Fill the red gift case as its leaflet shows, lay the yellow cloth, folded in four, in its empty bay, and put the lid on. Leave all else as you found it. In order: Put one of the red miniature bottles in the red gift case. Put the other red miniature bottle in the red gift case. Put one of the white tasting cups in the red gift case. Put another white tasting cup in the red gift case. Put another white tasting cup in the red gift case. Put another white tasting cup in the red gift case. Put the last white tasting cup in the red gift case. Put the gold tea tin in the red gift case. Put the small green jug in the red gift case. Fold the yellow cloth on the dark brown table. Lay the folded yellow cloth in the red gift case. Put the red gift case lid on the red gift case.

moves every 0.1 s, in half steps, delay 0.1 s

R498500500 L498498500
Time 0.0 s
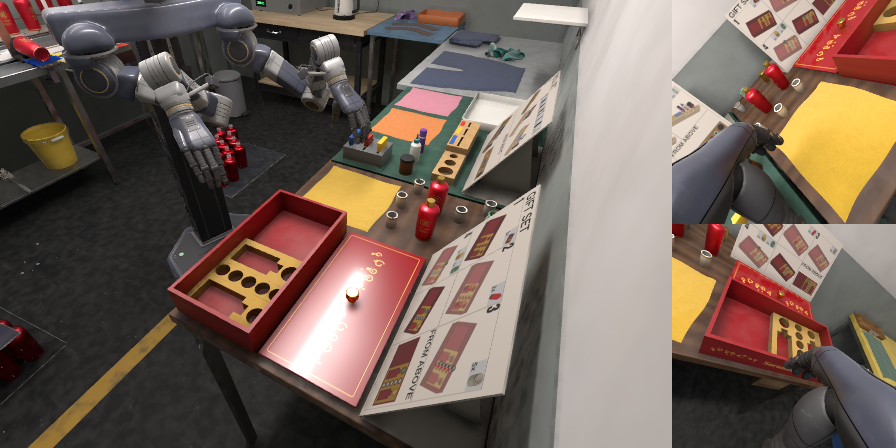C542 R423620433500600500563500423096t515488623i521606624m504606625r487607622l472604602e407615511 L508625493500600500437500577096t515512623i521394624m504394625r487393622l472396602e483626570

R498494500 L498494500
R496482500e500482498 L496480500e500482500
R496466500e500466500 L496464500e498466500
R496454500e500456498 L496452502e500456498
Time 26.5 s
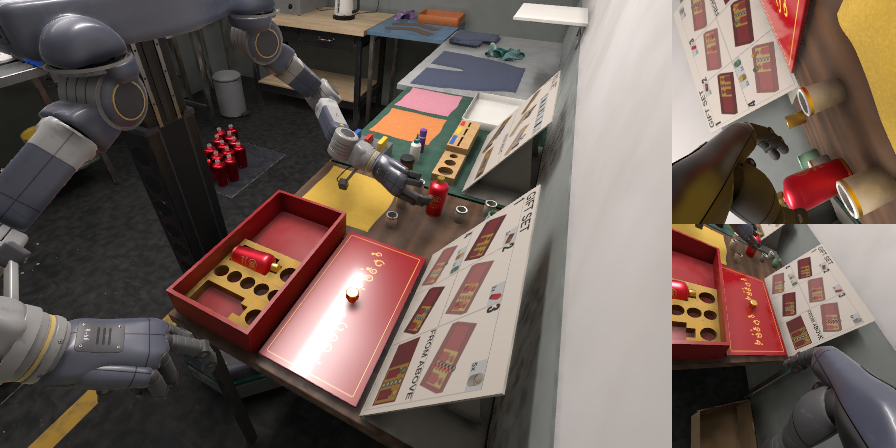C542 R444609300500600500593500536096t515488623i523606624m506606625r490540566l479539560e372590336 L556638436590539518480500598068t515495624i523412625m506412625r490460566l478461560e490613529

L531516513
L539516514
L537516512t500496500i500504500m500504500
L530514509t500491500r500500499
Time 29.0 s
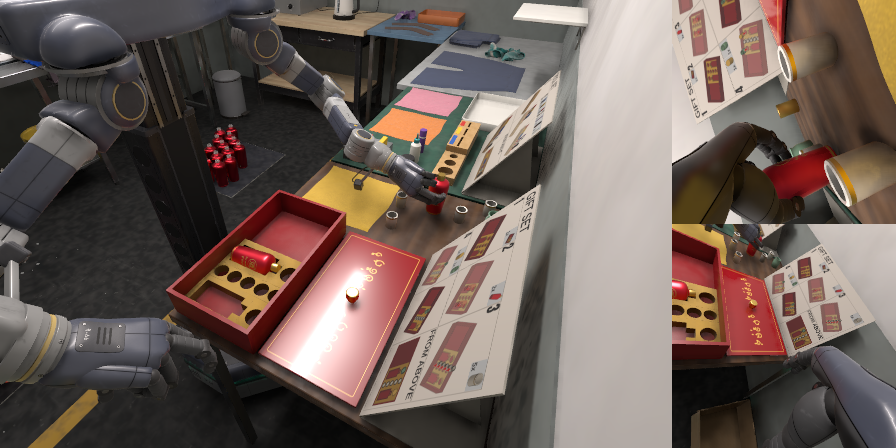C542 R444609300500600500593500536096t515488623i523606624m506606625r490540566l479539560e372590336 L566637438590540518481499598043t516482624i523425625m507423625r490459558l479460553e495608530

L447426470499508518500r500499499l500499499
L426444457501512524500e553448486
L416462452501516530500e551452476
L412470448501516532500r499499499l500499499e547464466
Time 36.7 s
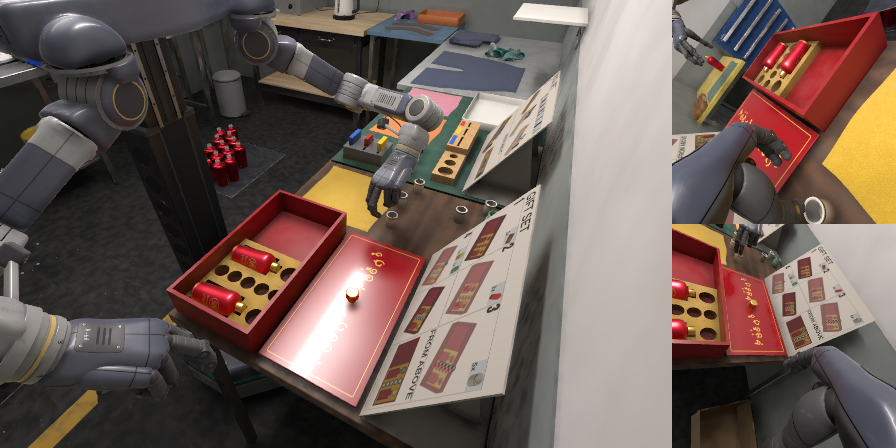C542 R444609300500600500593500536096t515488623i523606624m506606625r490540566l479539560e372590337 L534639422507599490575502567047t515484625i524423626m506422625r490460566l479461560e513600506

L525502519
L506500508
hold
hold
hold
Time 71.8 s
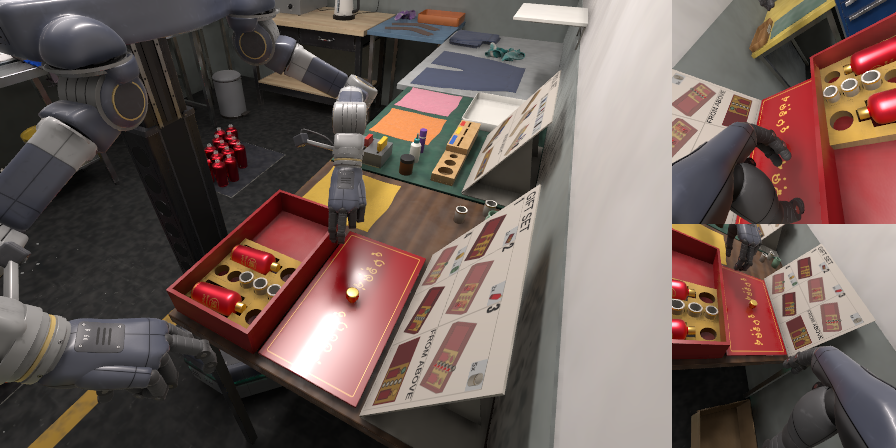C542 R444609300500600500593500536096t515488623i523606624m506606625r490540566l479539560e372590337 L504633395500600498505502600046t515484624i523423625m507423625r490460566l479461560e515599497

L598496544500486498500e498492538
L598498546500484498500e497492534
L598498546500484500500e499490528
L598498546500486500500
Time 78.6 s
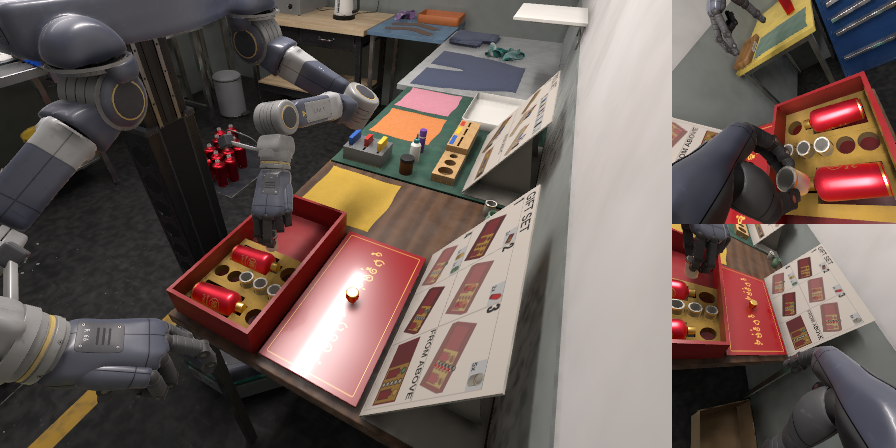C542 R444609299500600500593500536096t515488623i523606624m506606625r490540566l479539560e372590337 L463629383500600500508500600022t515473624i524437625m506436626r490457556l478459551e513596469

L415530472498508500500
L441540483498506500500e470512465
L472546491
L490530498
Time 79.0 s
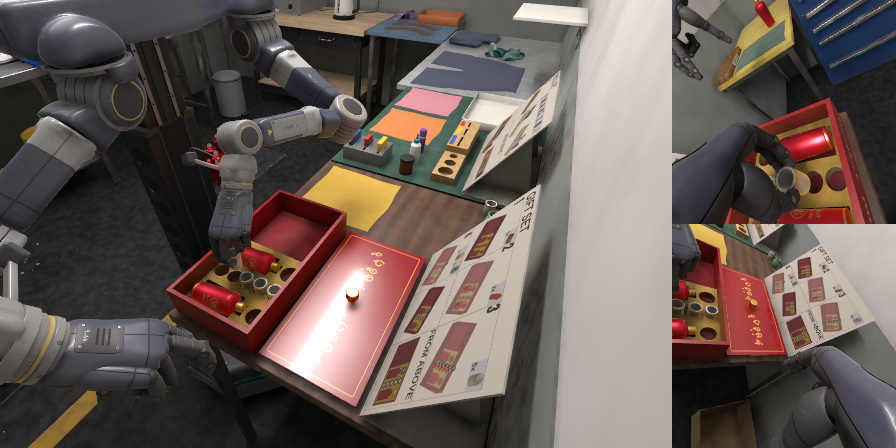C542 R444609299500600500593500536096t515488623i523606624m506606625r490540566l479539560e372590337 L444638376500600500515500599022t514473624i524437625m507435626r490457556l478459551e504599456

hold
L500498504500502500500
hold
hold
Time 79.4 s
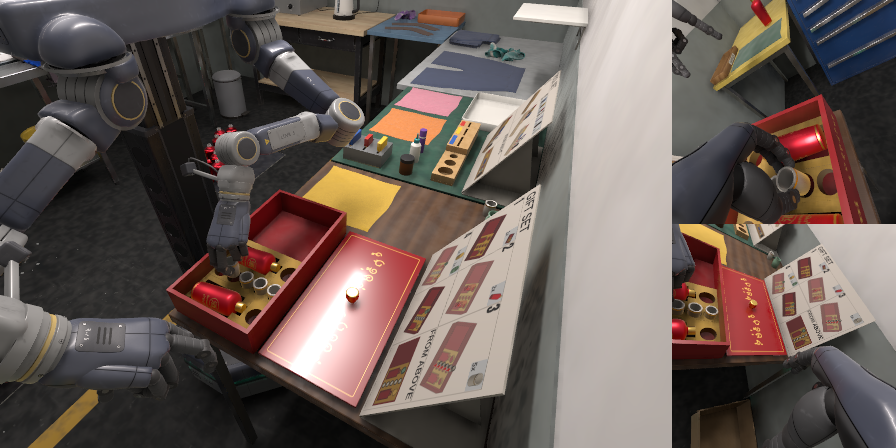C542 R444609300500600500593500536096t515488623i523606624m506606625r490540566l479539560e372590337 L444640376500600500516500599022t514473624i524437625m507435626r490457556l478459551e504600457

hold
hold
L502498502
hold
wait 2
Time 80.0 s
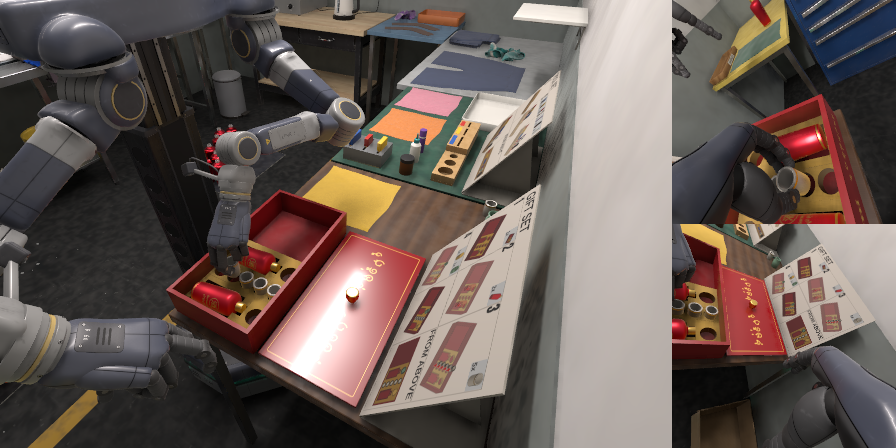C542 R444609300500600500593500536096t515488623i523606624m506606625r490540566l479539560e372590337 L444640376500600500516500599022t514473624i524437625m507435626r490457556l478459551e504600457

L498500504498500498500
L496504502496498496500
L496508502496498494500
L496508502t502484496m499509496
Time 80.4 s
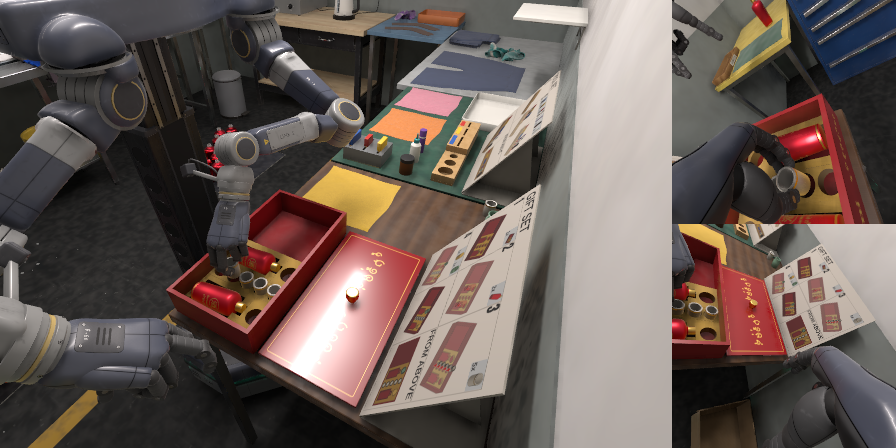C542 R444609300500600500593500536096t515488623i523606624m506606625r490540566l479539560e372590337 L444641376502600498515501599022t514473624i524437625m507435626r490457556l478459551e504600457

L498508504
L500510504
L500510502
L500508502
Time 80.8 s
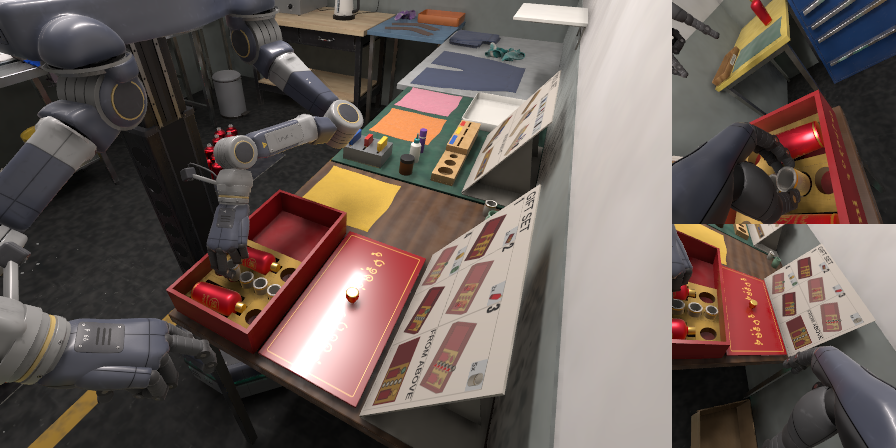C542 R444609300500600500593500536096t515488623i523606624m506606625r490540566l479539560e372590337 L444643376503600498515501599022t515473624i524437625m506436625r490457556l478459551e503601457

L498508502
L498508502
L498508502
L498508504
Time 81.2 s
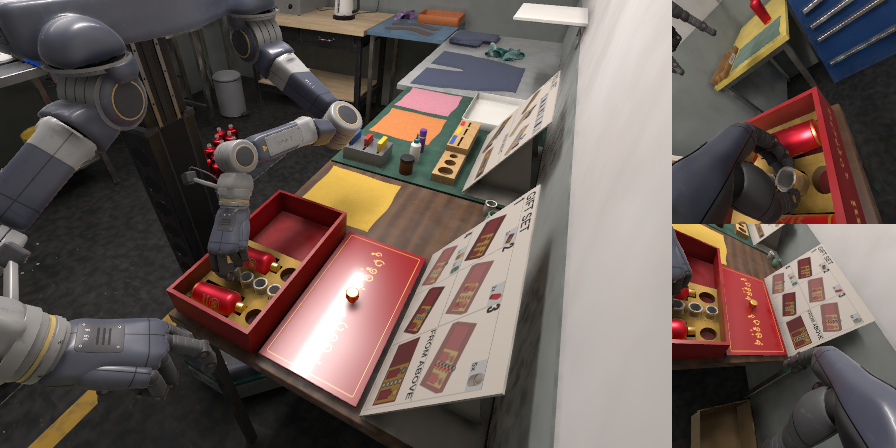C542 R444609300500600500593500536096t515488623i523606624m506606625r490540566l479539560e372590337 L444645375503600498515502599022t515473624i524437625m506436625r490457556l478459551e502603458

L500510504
L500510502
L500506502t501492498i499503499m500504498
Lt499500500i500501500m500501500
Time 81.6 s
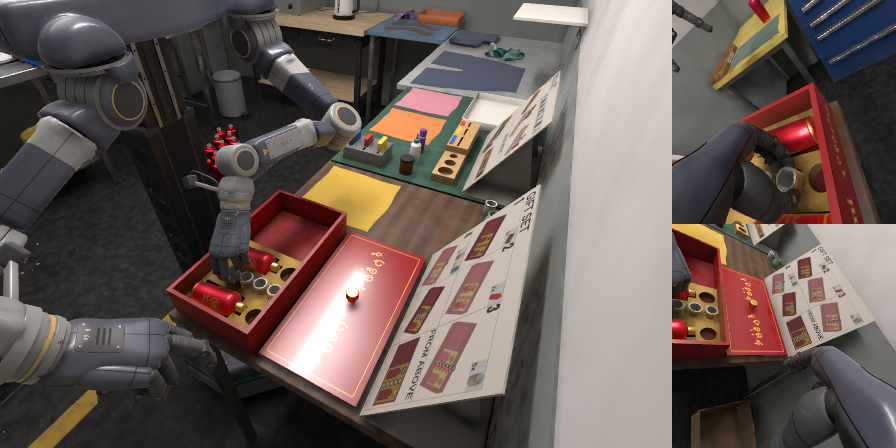C542 R444609300500600500593500536096t515488623i523606624m506606625r490540566l479539560e372590337 L444648376503600498515501599022t515473624i524437625m506435625r490457556l478459551e502604458

Lt500502500i500499500m500499500
Lt500502500i500497500m500497500
Lt500503500i500496500m500496500
Lt500503500i500496500m500496500
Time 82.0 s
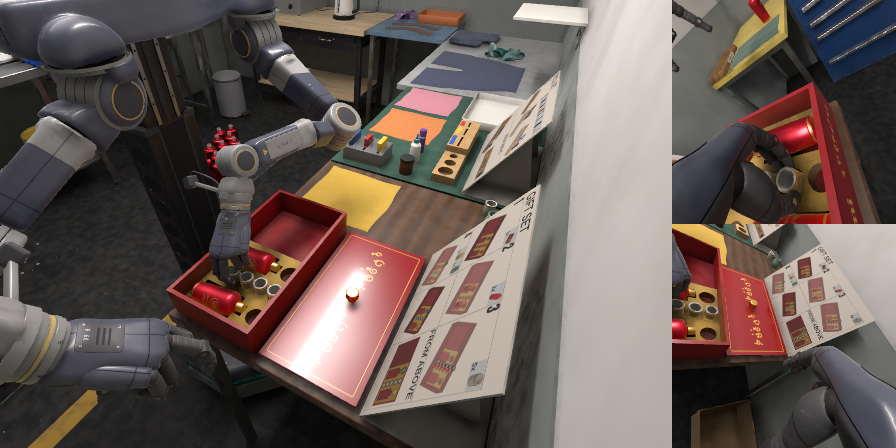C542 R444609300500600500593500536096t515488623i523606624m506606625r490540566l479539560e372590337 L444648376503600498515502599027t514476624i524434625m506433626r490457556l478459551e502604458

Lt500502500i500496500m500497500r500502502l500501501
Lt501500500r500502506l501502505
Lr500502505l500501504
Ll500501503
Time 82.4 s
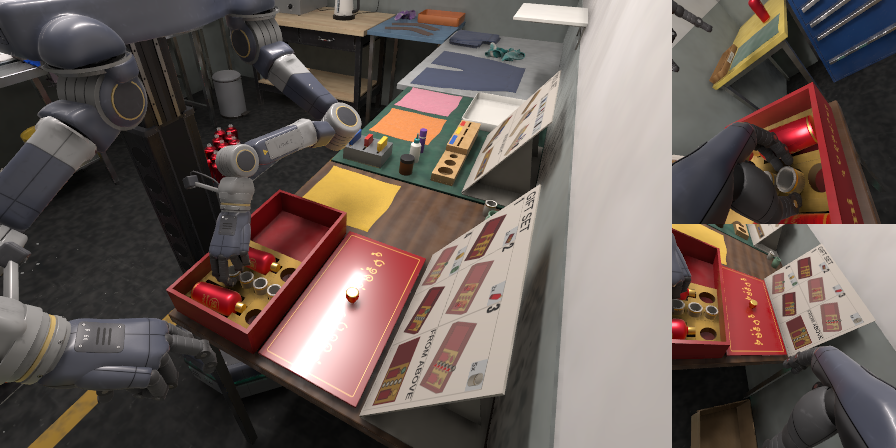C542 R444609300500600500593500536096t515488623i523606624m506606625r490540566l479539560e372590337 L444648376503600498515502599033t515478624i524430625m506430626r490460561l478460555e502604458

Lr500499504l500500502
Lr500499504
Lr500500504l501500502
L502484504
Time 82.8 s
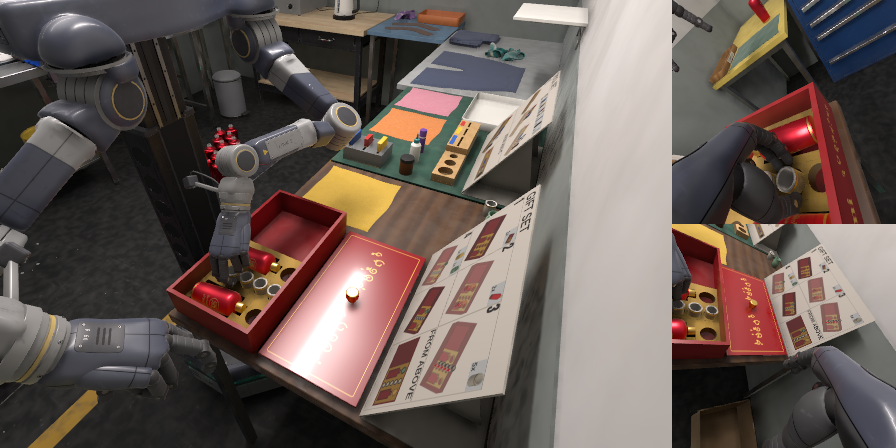C542 R444609300500600500593500536096t515488623i523606624m506606625r490540566l479539560e372590337 L444648376503600498515502599033t515477624i524430625m506429626r490459565l478460557e502604458

L506458506l500500502e514478491
L524440511500494500500t500507500i500493500m500493500l500500502e524472501
L551438522500488500500e531476523
L575452531500484500500e536486546
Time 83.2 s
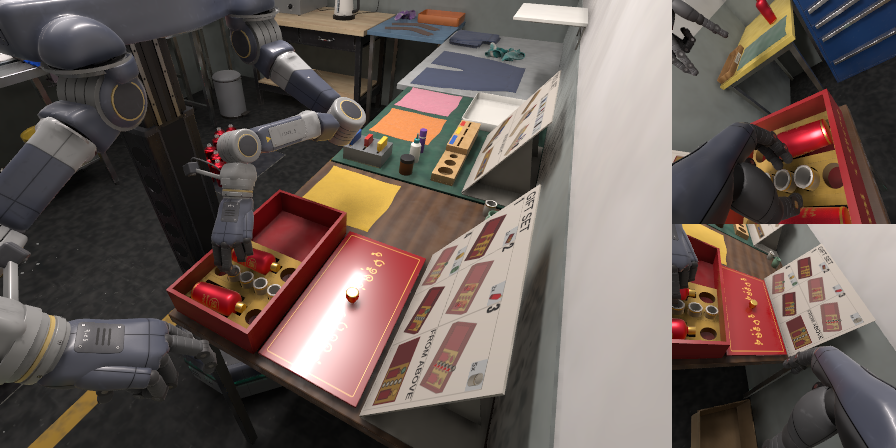C542 R444609299500600500593500536096t515488623i523606624m506606625r490540566l479539560e372590337 L450637378503600498510502599043t515482625i524424625m506424626r490460566l478461559e507599460

L590476536500480500500e535496563
L596492538500478502500e529502573
L598498538500480502500
L598498538500480500500
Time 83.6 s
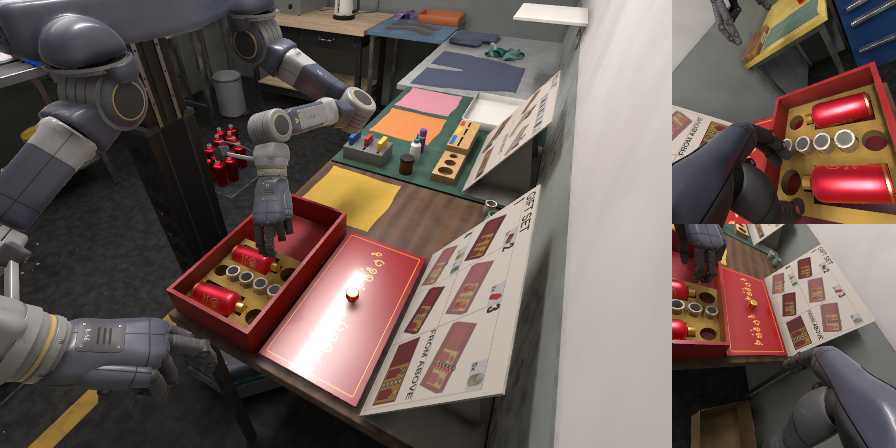C542 R444609300500600500593500536096t515488623i523606624m506606625r490540566l479539560e372590337 L468633385502600498496502600047t515484624i524423625m506423626r490460566l478461559e512599472

L596498538502480500500
L596498538502480500500e511496566
L598498538500478500500e509494564
L598500538500478500500e505494560
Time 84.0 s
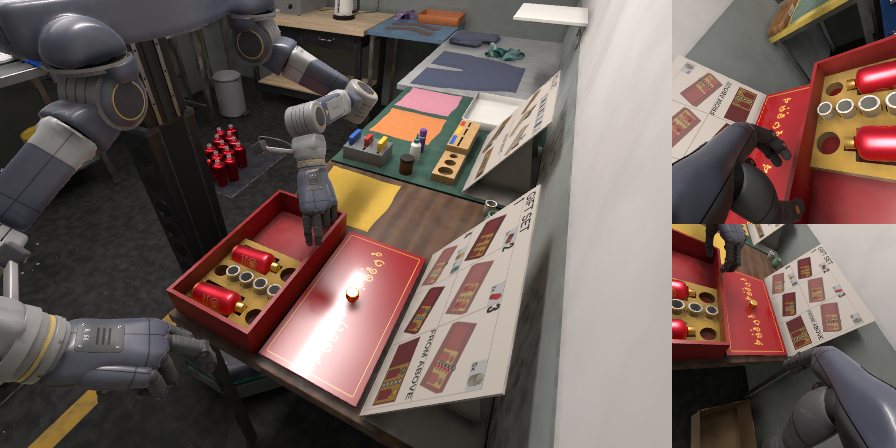C542 R444610300500600500593500536096t515488623i523606624m506606625r490540566l479539560e372590337 L492633394502600499479502598047t515484624i524423625m506423626r490460566l478461559e515599492

L598498538500478500500e500494554
L598498538500480500500e498494550
L598498538500480500500e498494544
L598498538500478500500e498492538
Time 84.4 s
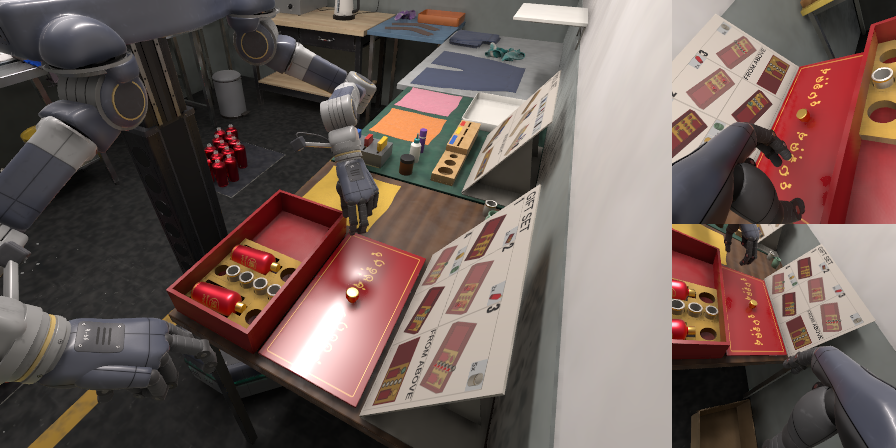C542 R444609300500600500593500536096t515488623i523606624m506606625r490540566l479539560e372590337 L511633401502600499465501594047t515484624i524423625m506423626r490460566l478461559e515598501

L598498538500478500500
L598498538500480500500
L598498538500480500500
L596498538500478500500
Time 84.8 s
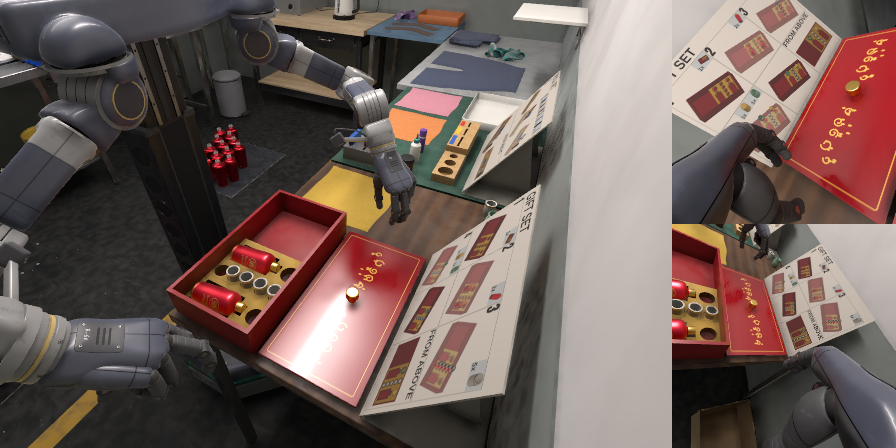C542 R444609300500600500593500536096t515488623i523606624m506606625r490540566l479539560e372590337 L533633409501600499451501587047t515484624i524423625m506423626r490460566l478461559e514597509

L596496538500478500500e505484512
L598498538500480500500e508482508
L598498538500480500500e508484502
L596498538500478500500e508486498
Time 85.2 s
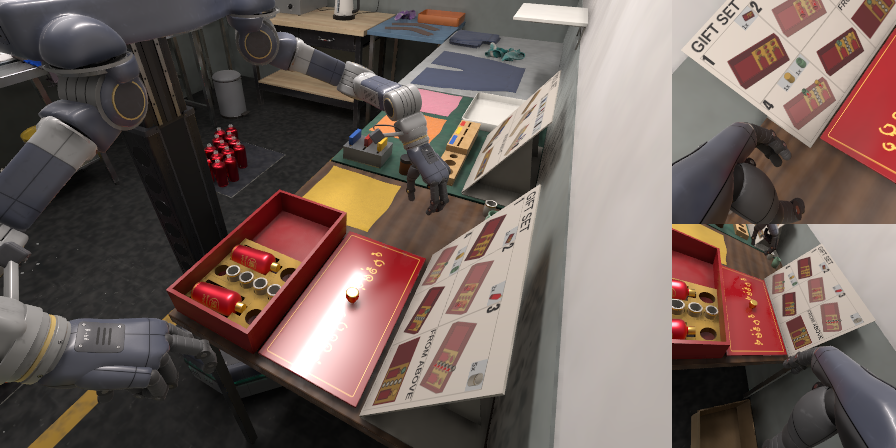C542 R444610300500600500593500536096t515488623i523606624m506606625r490540566l479539560e372590337 L555633417500600500437500578047t515484624i524423625m506423626r490460566l478461559e515594512

L596496536500478500500e510484492
L598498536500480498500e511484487
L598498538500480498500e513482481
L596498538500478500500e515480475
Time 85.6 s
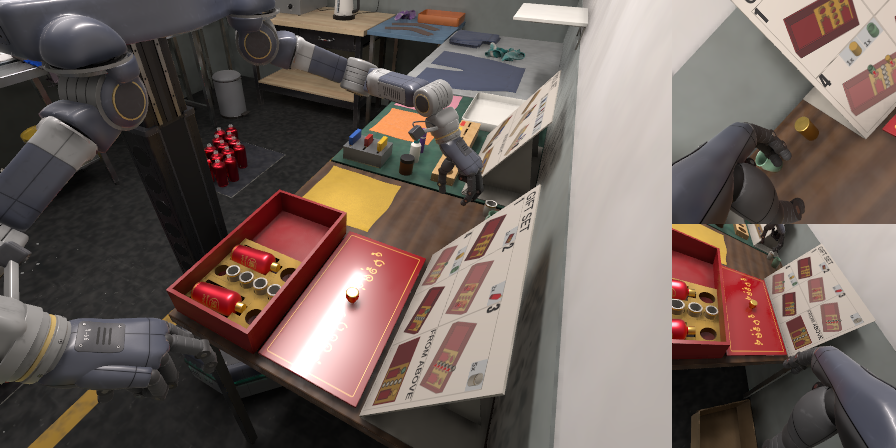C542 R444609300500600500593500536096t515488623i523606624m506606625r490540566l479539560e372590337 L580632426500600500424500565047t515484624i524423625m506423626r490460566l478461559e518590509

L596496538500478500500e517474469
L596500538500480498500
L594506536500480498500
L573522529500482500500
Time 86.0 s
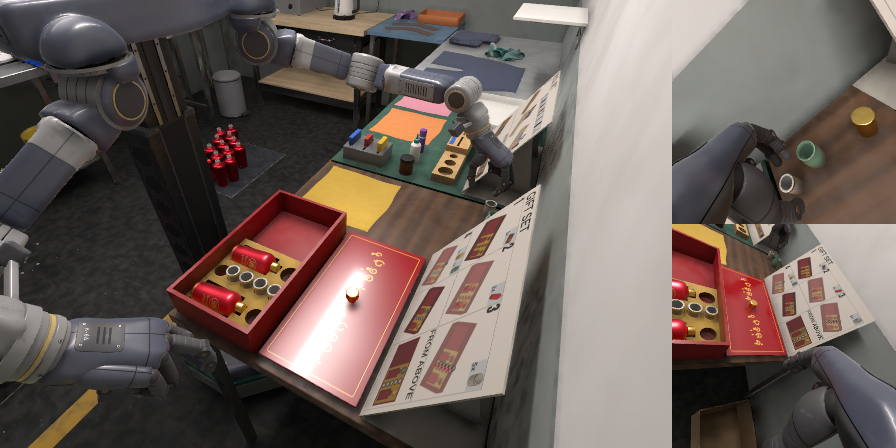C542 R444609300500600500593500536096t515488623i523606624m506606625r490540566l479539560e372590337 L601633434500600500415500552047t515484624i524423625m506423626r490460566l478461559e521584501

L541538518500490500500
L516536509500496498500
L504520504
hold
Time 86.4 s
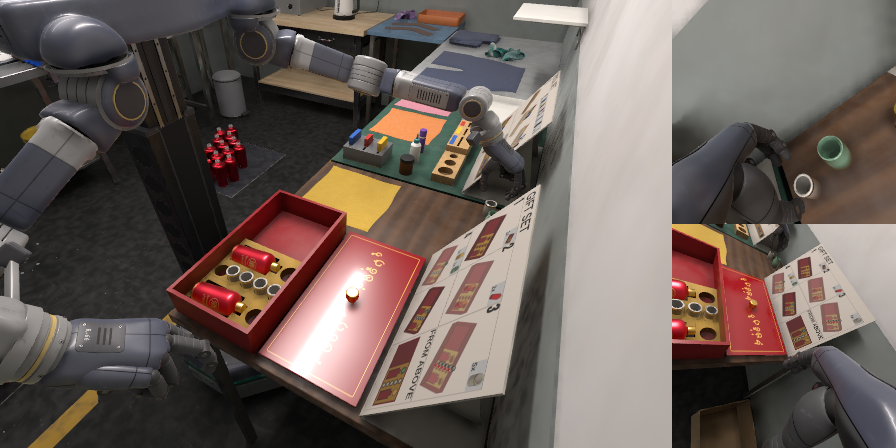C542 R444609300500600500593500536096t515488623i523606624m506606625r490540566l479539560e372590337 L607639436499600500412499548047t515484624i524423625m506423626r490460566l478461559e522585496

hold
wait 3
L496498502
hold
hold
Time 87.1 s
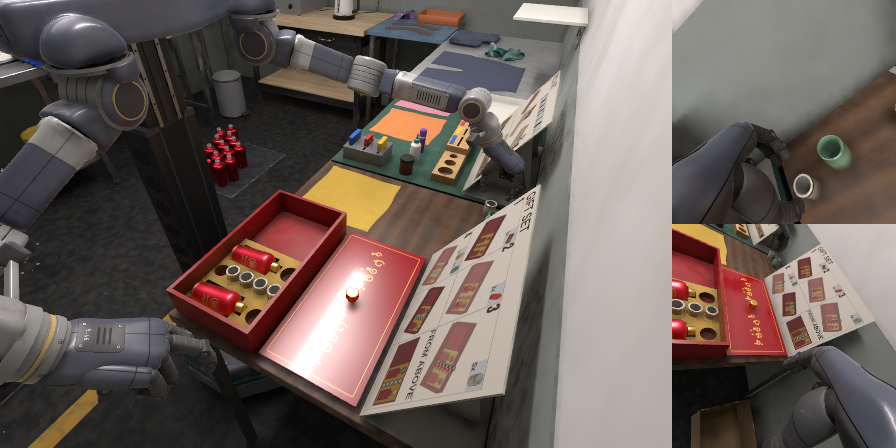C542 R444609300500600500593500536096t515488623i523606624m506606625r490540566l479539560e372590337 L607640436500600500412500548047t515484624i524423625m506423626r490460566l478461559e522585496

hold
L496522502
L494544500t500496500i500504500m500504500
L494546500t500495499i500502500m500503499
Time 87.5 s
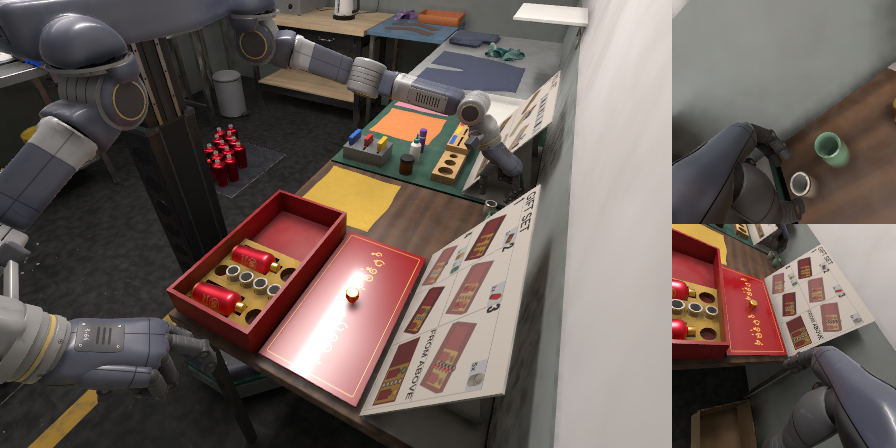C542 R444609300500600500593500536096t515488623i523606624m506606625r490540566l479539560e372590337 L606645436500600500412500548045t515483624i524424625m506423626r490460566l478461559e521588495

L496536500t500497500i500503500m500503500
L498520502t500496500m500502500
Lt500491499i500504499m500505499r500500498l501500498
L498498502t500501500i500501500m501500500r500500501l501500500
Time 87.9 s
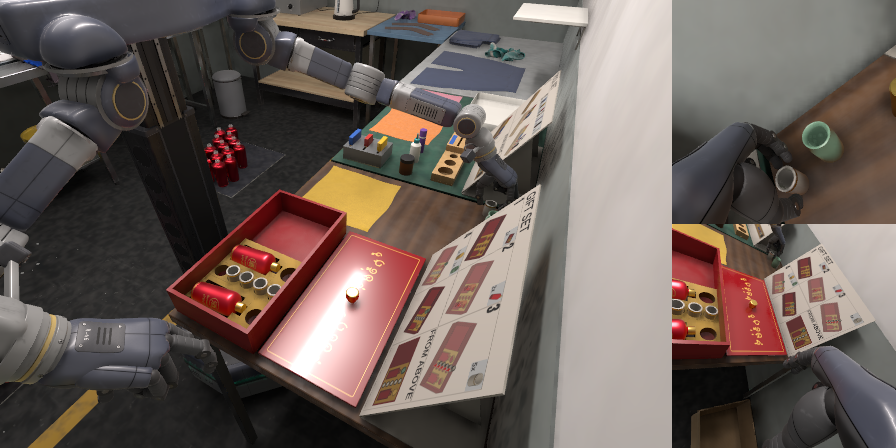C542 R444609300500600500593500536096t515488623i523606624m506606625r490540566l479539560e372590337 L606650436500600500412500548037t515479624i524426625m506427625r490460566l478461559e520590494

Lt500499500i500503500m500503500r500500501
Lt500498501i500503501m500504501r500500501
Lt500497500i500504500m500505500
Lt500496500i500505500m500505500
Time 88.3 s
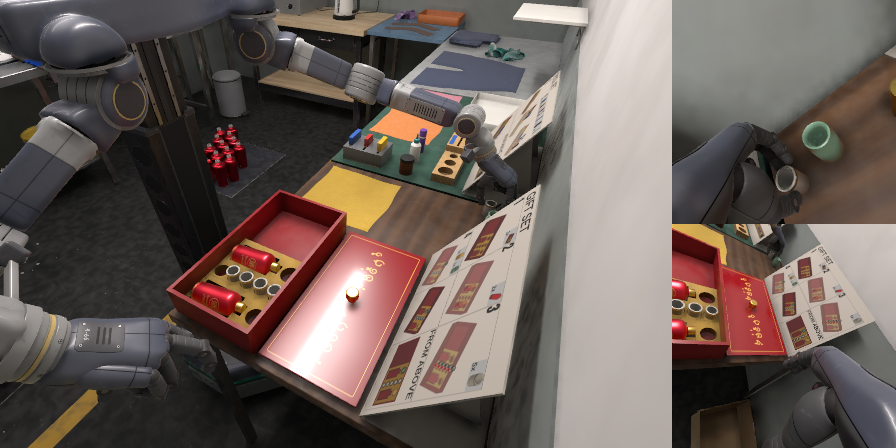C542 R444609300500600500593500536096t515488623i523606624m506606625r490540566l479539560e372590337 L606650436500600500412500548028t515475624i524431625m506432625r490460566l479461559e520590494

Lt500496500i500505500m500505500
Lt500499500i500505500m500502500
Lt500501500i500505500m500500499
Lt500497499i500501500m500503499
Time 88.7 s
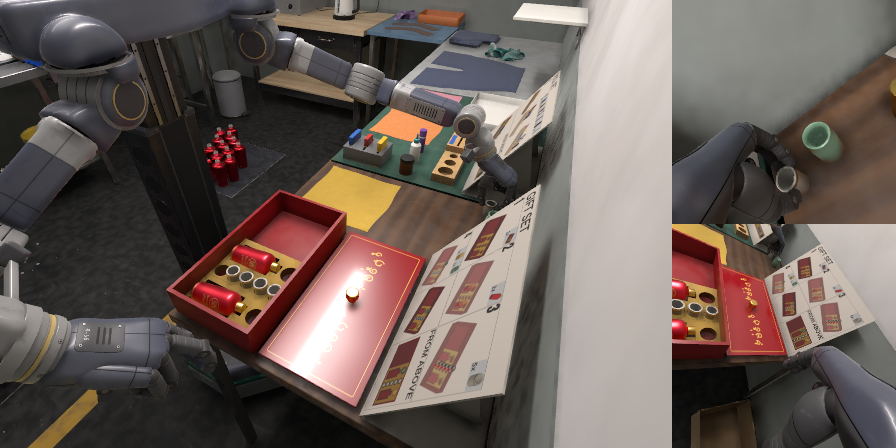C542 R444609300500600500593500536096t515488623i523606624m506606625r490540566l479539560e372590337 L606650436500600500412500548025t515475625i524436626m506434626r490460566l479461559e520590494

Lt500489498i499502499m500505499r500500498l500500499
Lt501488498i499502499m500505499r500500497l500500497
Lt501488497i499504498m500506498r500500497
Li499506498r500500497l501500497
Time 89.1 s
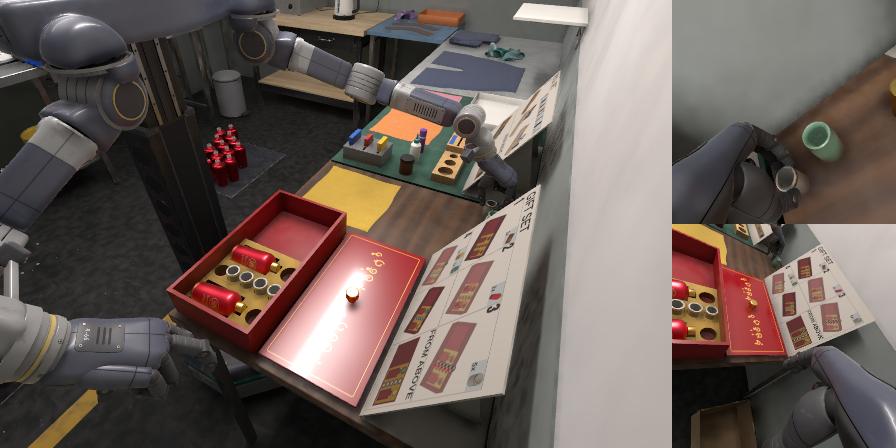C542 R444609300500600500593500536096t515488623i523606624m506606625r490540566l479539560e372590337 L606650436500600500412500548022t515472624i524435625m506435626r490460563l479461557e520590494

Lr500500497
Lr500500497l500499498
Li500505499r500500497l500500498
L496494502
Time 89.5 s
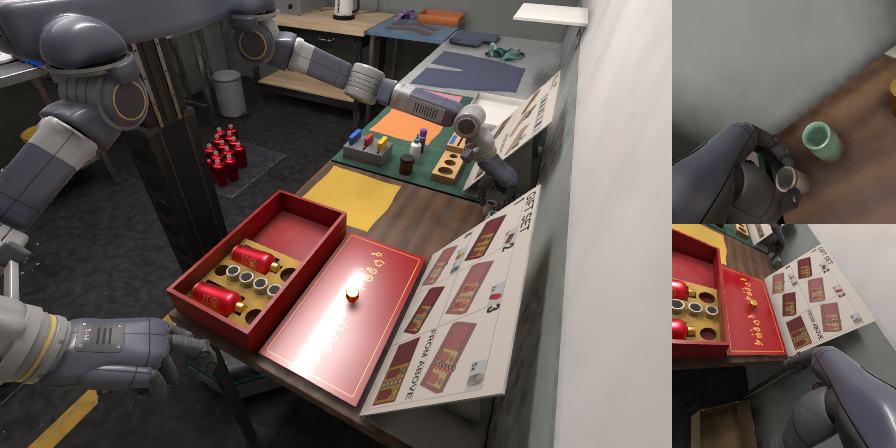C542 R444609300500600500593500536096t515488623i523606624m506606625r490540566l479539560e372590337 L606650436500600500412500548022t515472624i524436625m506435626r490460560l479460554e520590494

L492470500r500499497l500499498
L486446499500502500500e505480524
L464436492500508500500e504482538
L439438485500514500500r500499499l500499499
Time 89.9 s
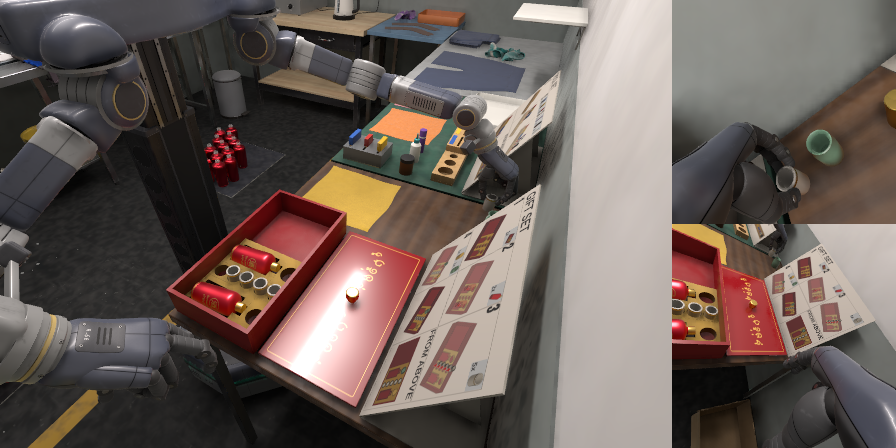C542 R444609300500600500593500536096t515488623i523606624m506606625r490540566l479539560e372590337 L604642435500600500413500549022t515472624i524436625m507435626r490459557l479459552e521588497

L419458477500520500500t501488497m499507497
L405478472500522500500t501487497i498506499m499508497r499499499
L399488470500524502500t501485496i498507498m500509496r499499499e485516533
L399490470500524502500t501484496e487512527
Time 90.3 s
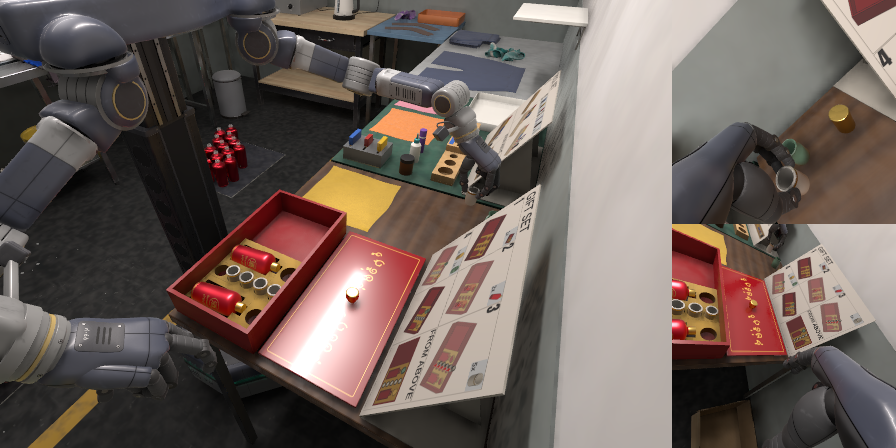C542 R444609300500600500593500536096t515488623i523606624m506606625r490540566l479539560e372590337 L586634429501600500421501562022t516472624i524436626m506435625r490458557l478458551e518589508

L399492468500524502500r500499499e489514520
L399492468500524502500e491514514
L399492470500524500500e490514508
L399490470500524500500e492510504
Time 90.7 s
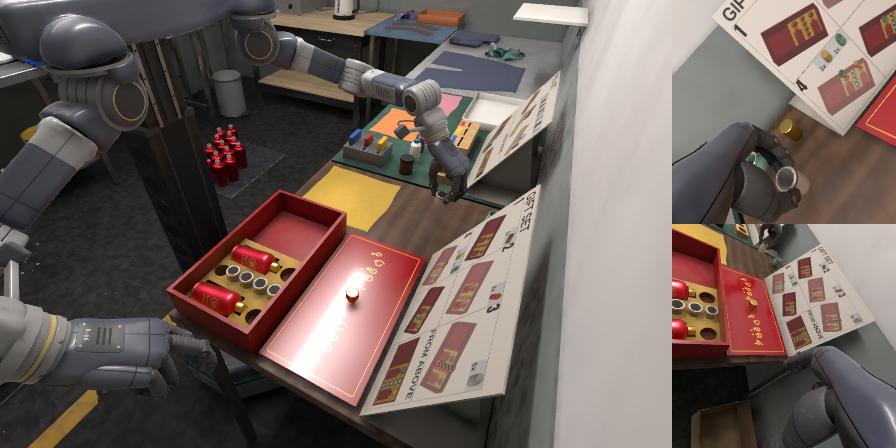C542 R444609300500600500593500536096t515488623i523606624m506606625r490540566l479539560e372590337 L564632422501600500434500575022t516472624i523436625m507436625r490457556l478458551e516592513

L399490470500524502500e496508500
L399492468500524502500e498508494
L401492468500524502500e500506490
L401490470500524502500t501487496i499505498m499507497e503504486
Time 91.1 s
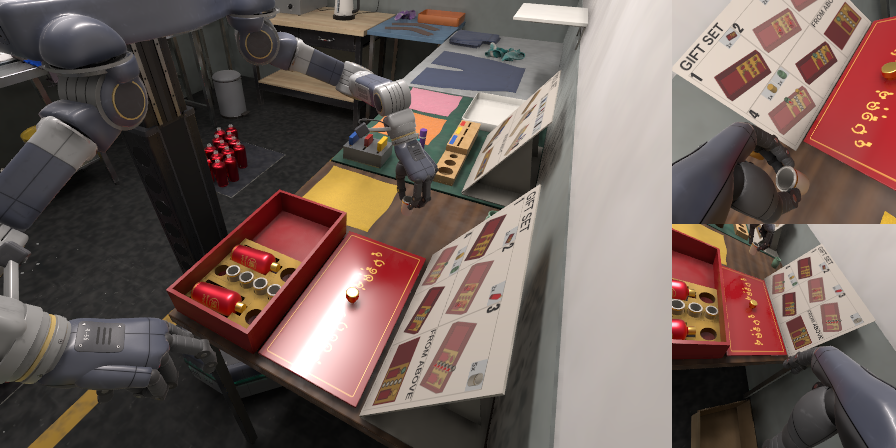C542 R444609300500600500593500536096t515488623i523606624m506606625r490540566l479539560e372590337 L539630414500600500451500587022t516472624i523436625m507436625r490457556l478458551e514595513

L399490470500524500500t500489497i500504499m499506498e505504480
L399492470500524500500e505504474
L401492470498524502500e507500470
L401490470498522502500t500488497
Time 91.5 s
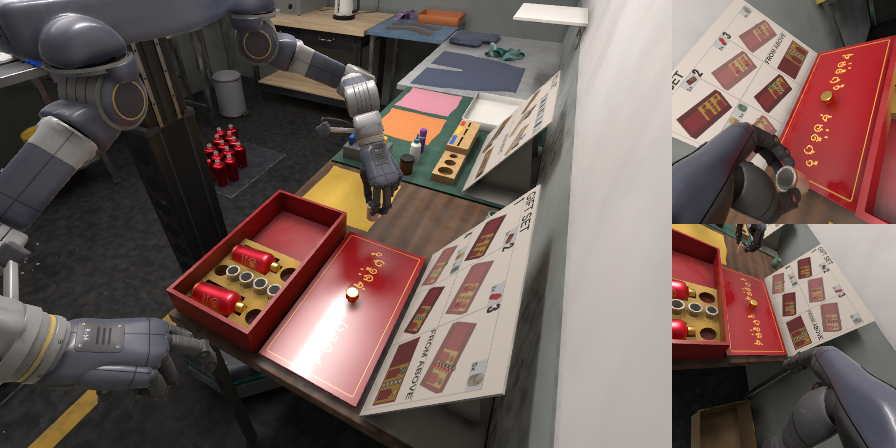C542 R444609300500600500593500536096t515488623i523606624m506606625r490540566l479539560e372590337 L519629408501600500465500594022t515472624i524436625m506435625r490457556l478458551e515595510

L401490470500522500500
L399490470500524500500
L399490470500524502500
L401490470500524502500
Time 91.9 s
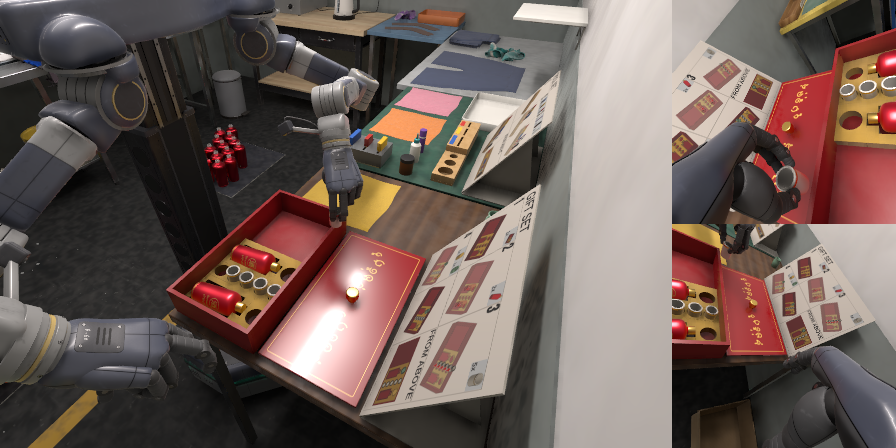C542 R444609300500600500593500536096t515488623i523606624m506606625r490540566l479539560e372590337 L497627400500600500482500598022t515472624i524436625m506435625r490457556l478458551e517596500

L401490470500524500500e505490432
L401490470500524500500e501488426
L399492470498524500500e495492424
L401492470498522500500
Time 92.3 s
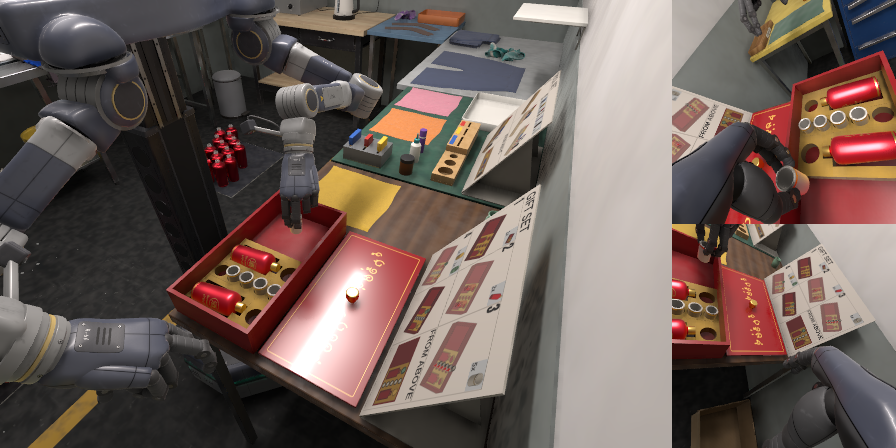C542 R444609300500600500593500536096t515488623i523606624m506606625r490540566l479539560e372590337 L472625392500600500503500600022t515472624i524436625m506435625r490457556l478458551e517594480

L401490472500522500500
L401490472500524502500
L401494470498524502500
L405500472498522500500e467490425
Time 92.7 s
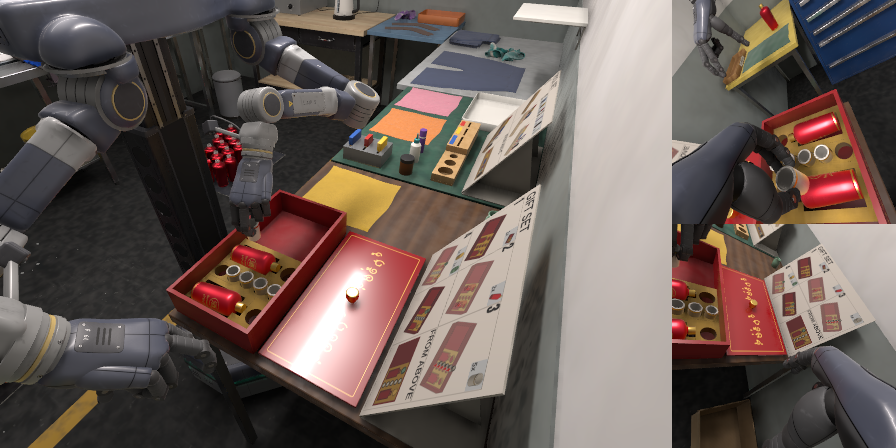C542 R444609300500600500593500536096t515488623i523606624m506606625r490540566l479539560e372590337 L453623386500600500519500598022t515472624i524436625m506435625r490457556l478458551e514593467

L419522477500518500500e467498441
L435544483500514500500e468514463
L462554492498510500500t501487497i499506498m500508497e478524489
L484550499t501485496i498507498e488524505
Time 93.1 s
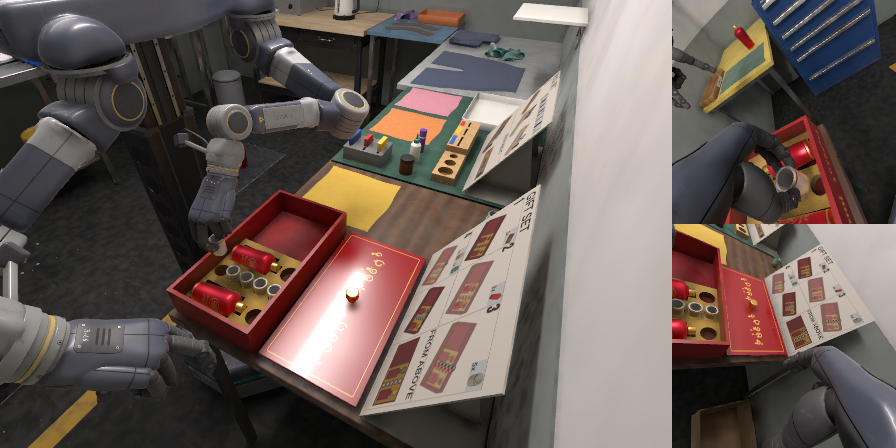C542 R444609299500600500593500536096t515488623i523606624m506606625r490540566l479539560e372590337 L436630381500600501531499595022t515472624i524436625m506435625r490457556l478458551e506593453

L496530502m500509497
hold
L500500502t500489498i500505499m500506498
hold
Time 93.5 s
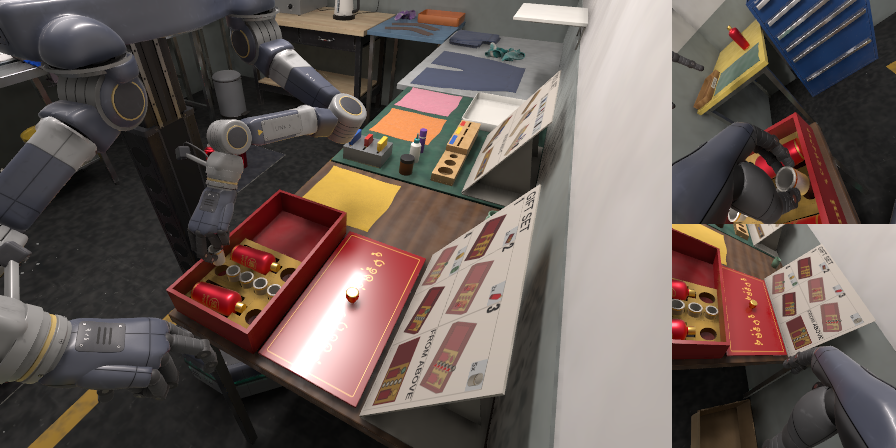C542 R444609300500600500593500536096t515488623i523606624m506606625r490540566l479539560e372590337 L435635380500600500532500595022t515472624i523436625m506436625r490457556l478458551e505596454

hold
L500504502
L500508502
L500510504
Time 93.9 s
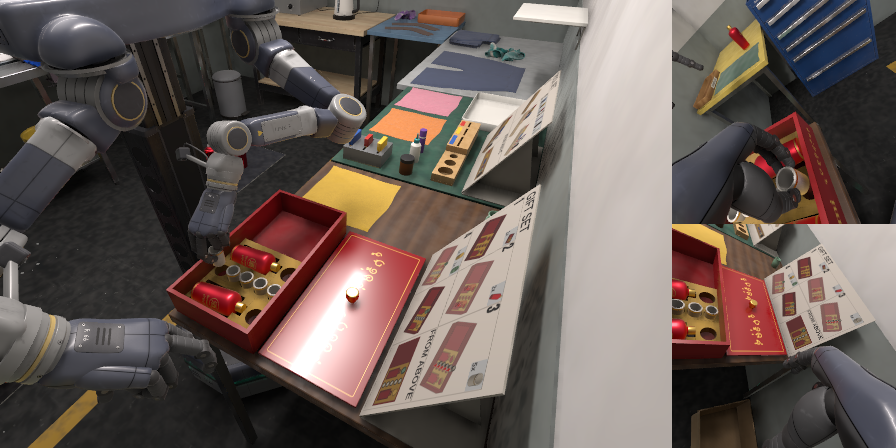C542 R444609300500600500593500536096t515488623i523606624m506606625r490540566l479539560e372590337 L436636380500600500532500595022t515473625i524436625m506436625r490457556l478458551e505597454

L498510504
L498510502498500500500
L500510502
L500510502
